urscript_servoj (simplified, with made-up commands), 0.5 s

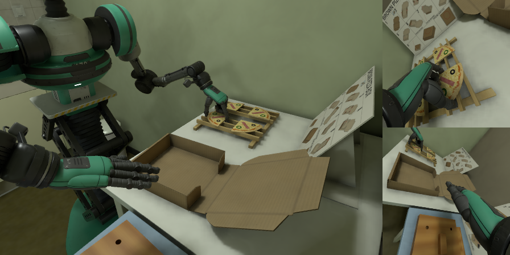R joints 69 45 -53 70 105 -71 -58, 598 -212 954, 5 17 -98, 33 93 18, 28, tips 56 104 74, 26 140 101, 5 153 102, -17 143 101, -40 124 84. L joints -8 24 20 123 24 -77 8, 420 384 832, 0 0 -100, -98 -20 0, 56, tips 15 1 125, 15 -96 126, 7 -43 71, -10 -40 63, -21 -40 57. Torso joints 259. Base. Camera 968 -350 1317, -60 62 -50, 74 67 -4
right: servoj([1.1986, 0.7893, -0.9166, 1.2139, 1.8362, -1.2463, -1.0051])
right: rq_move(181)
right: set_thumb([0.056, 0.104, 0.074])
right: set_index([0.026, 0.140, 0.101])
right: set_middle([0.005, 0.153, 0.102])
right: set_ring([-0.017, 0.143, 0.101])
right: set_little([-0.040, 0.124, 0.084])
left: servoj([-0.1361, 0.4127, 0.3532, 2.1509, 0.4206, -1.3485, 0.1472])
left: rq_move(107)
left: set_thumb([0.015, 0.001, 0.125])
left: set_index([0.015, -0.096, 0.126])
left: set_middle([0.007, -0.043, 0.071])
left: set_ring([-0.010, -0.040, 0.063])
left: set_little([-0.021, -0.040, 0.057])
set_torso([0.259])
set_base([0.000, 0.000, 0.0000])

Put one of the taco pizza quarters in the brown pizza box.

right: rq_move(182)
right: set_index([0.027, 0.143, 0.097])
right: set_ring([-0.017, 0.145, 0.097])
right: set_little([-0.041, 0.125, 0.083])
left: servoj([-0.1160, 0.4284, 0.3652, 2.1776, 0.4369, -1.3984, 0.1571])
left: rq_move(152)
left: set_thumb([0.015, -0.008, 0.125])
left: set_index([0.015, -0.089, 0.127])
left: set_middle([0.007, -0.043, 0.066])
left: set_ring([-0.010, -0.040, 0.059])
left: set_little([-0.021, -0.040, 0.054])
set_base([0.000, 0.000, 0.0002])
